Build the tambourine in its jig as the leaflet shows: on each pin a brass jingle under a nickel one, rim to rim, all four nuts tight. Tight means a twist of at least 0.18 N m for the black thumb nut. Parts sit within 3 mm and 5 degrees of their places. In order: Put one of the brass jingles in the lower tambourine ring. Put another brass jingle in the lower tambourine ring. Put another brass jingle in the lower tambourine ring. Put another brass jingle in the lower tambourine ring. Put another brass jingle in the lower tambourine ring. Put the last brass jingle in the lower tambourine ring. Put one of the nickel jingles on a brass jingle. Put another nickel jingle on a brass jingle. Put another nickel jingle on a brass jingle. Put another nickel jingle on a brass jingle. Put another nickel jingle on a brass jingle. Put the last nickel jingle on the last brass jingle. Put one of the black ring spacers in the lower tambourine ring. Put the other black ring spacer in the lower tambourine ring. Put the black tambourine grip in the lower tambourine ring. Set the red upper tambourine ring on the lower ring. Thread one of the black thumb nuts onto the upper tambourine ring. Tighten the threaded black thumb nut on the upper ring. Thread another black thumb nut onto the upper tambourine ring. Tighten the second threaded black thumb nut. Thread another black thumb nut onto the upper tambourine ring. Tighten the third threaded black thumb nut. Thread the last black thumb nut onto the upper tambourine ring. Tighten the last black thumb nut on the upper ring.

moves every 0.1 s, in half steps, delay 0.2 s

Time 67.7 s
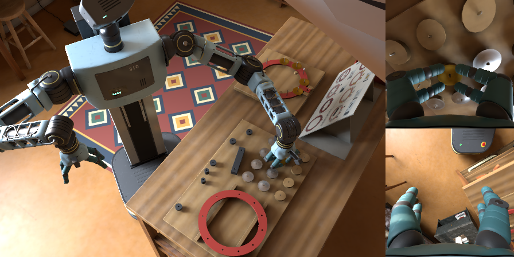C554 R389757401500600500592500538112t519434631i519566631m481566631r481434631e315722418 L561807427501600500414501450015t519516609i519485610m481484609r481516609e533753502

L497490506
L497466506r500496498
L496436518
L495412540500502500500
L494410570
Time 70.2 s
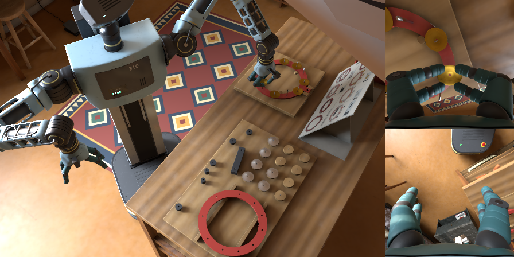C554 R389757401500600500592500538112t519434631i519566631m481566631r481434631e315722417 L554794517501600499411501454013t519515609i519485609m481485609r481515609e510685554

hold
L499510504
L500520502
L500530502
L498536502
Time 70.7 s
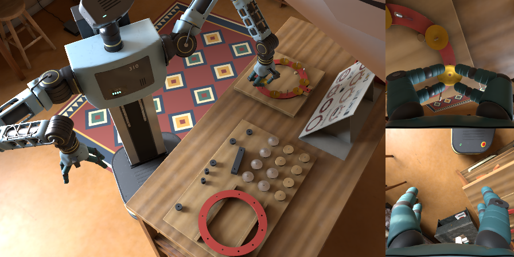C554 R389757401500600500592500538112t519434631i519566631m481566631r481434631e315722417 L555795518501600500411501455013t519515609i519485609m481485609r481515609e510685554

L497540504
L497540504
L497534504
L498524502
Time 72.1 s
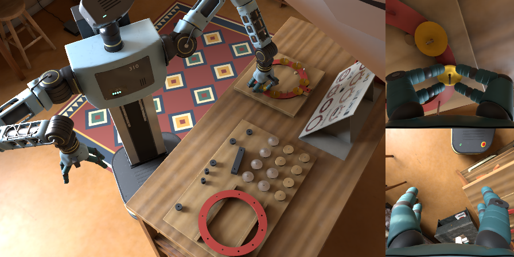C554 R389757401500600500592500538112t519434631i519566631m481566631r481434631e315722417 L554804518501600500411501455018t519518608i519484608m481483609r481517609e516690552

Li500498500
Lm500499500
L500496502
L500470500
L499442494
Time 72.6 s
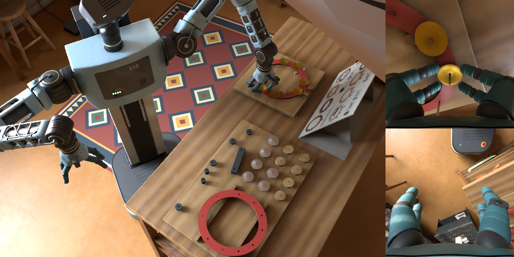C554 R389757401500600500592500538112t519434631i519566631m481566631r481434631e315722417 L554804518501600500411501455030t519523609i519477609m481477609r481523609e516689552

L499422465500498500500
L501418432
L502438395
L504460371500498502500
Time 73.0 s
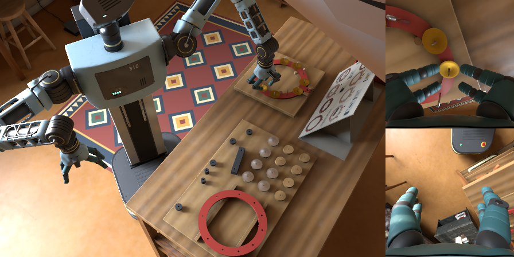C554 R389757401500600500592500538112t519434631i519566631m481566631r481434631e315722417 L555796515501600500411501454030t519523609i519477609m481477609r481523609e513687553

L503482359
L504492355498496500500
L502498355
L502500355
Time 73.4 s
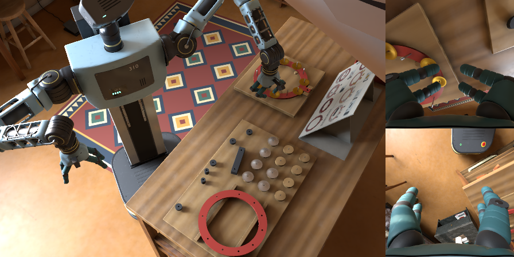C554 R389757401500600500592500538112t519434631i519566631m481566631r481434631e315722417 L556789496500600501412501453030t519523609i519477609m481477609r481523609e517687549

L500506355498498500500
L500512357
L502530369498496500500
L506548384498494500500e544764431
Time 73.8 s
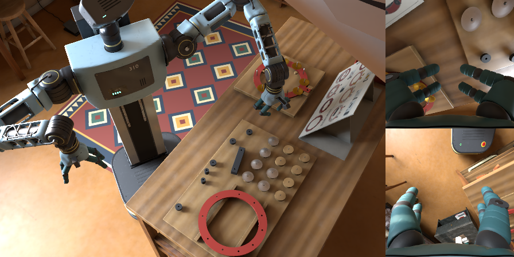C554 R389757401500600500593500538112t519434631i519566631m481566631r481434631e315722418 L556789472500600501412501453030t519523609i519477609m481477609r481523609e529697540

L506568414e518746430
L500578443498494498500e497700435
L494566469
hold
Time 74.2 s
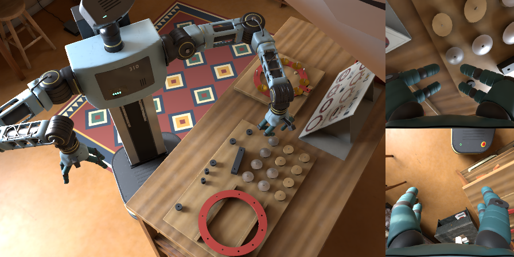C554 R389757401500600500592500538112t519434631i519566631m481566631r481434631e315722418 L558796454499600501413500450030t519523609i519477609m481477609r481523609e538727531

L494518497
hold
hold
hold
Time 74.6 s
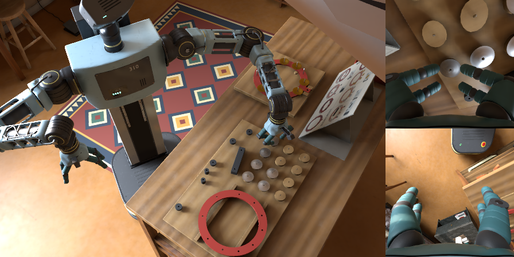C554 R389757401500600500592500538112t519434631i519566631m481566631r481434631e315722418 L557803450500600501413501450030t519523609i519477609m481477609r481523609e537740527

L499516506
L499528506
L497534506
L497528506
L497518506
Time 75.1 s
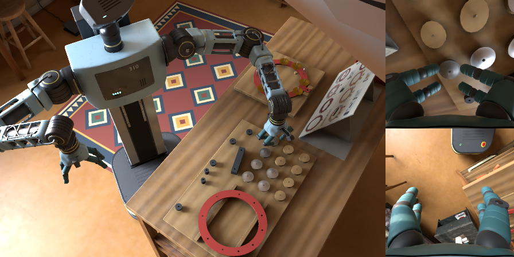C554 R389757401500600500592500538112t519434631i519566631m481566631r481434631e315722418 L557804450501600500413501450030t519523609i519477609m481477609r481523609e537741526

hold
hold
hold
hold
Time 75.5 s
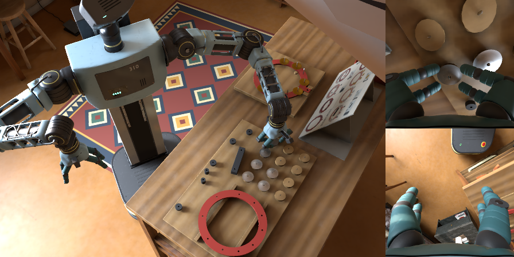C554 R389757401500600500592500538112t519434631i519566631m481566631r481434631e315722418 L557808450501600501413501450030t519523609i519477609m481477609r481523609e536743526

Lt500489500i500511500m500511500r500489500
Lt500499500i500502499m500503499r500498499
Lt500497500i500503500m500504500r500497500
Lt500495500i500505500m500505500r500495500
Lt500495500i500504500m500505500r500495500
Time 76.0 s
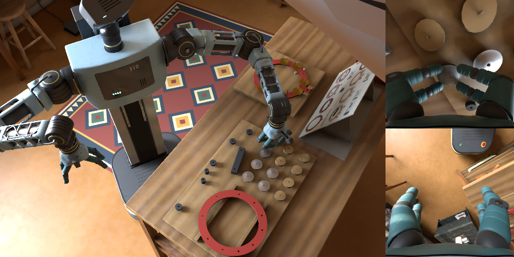C554 R389757401500600500592500538112t519434631i519566631m481566631r481434631e315722418 L557808450501600500413501450019t519517609i519482609m481482609r481518609e536743526

Lt500495500i500505500m500505500r500495500
Lt500499499i500501499m500502498r500499499
Lt500498498i500503497m500504497r500497497
L499488508
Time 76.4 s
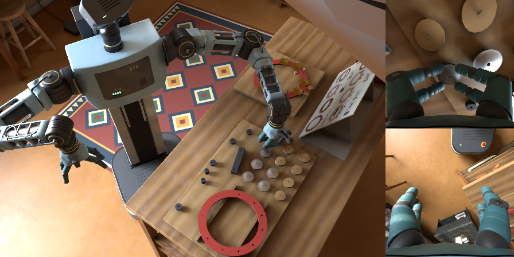C554 R389757401500600500592500538112t519434631i519566631m481566631r481434631e315722418 L557808450501600501413501450015t519515609i519484610m481483610r481516609e536743526

L501462508r500497498
L507430523498502500500
L520404547500504500500
L536404578500508500500
L549420600500510500500e498332532
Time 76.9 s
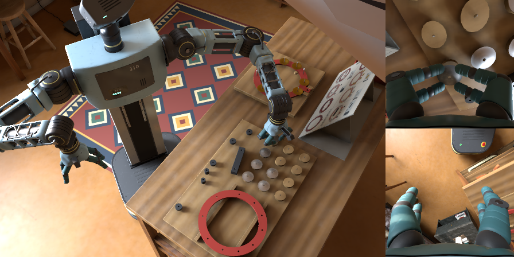C554 R389757401500600500592500538112t519434631i519566631m481566631r481434631e315722418 L558802451501600500413501451015t519515609i519484609m481484609r481516609e537740527

L564446618500510500500e482330526
L573466631500508500500e473374522
L578482636498508500500
L580492638500508500500
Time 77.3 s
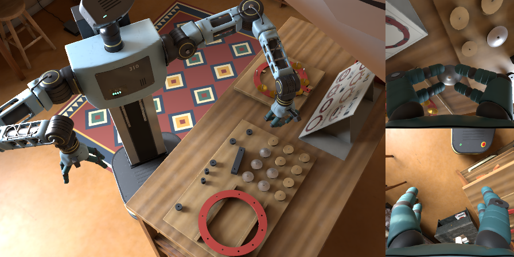C554 R389757401500600500593500538112t519434631i519566631m481566631r481434631e315722418 L566791465501600500411501455014t519515609i519484609m481484609r481516609e536713533

L582498638500508500500
L580498638500508500500
L580500638500508498500
L578500638502508498500
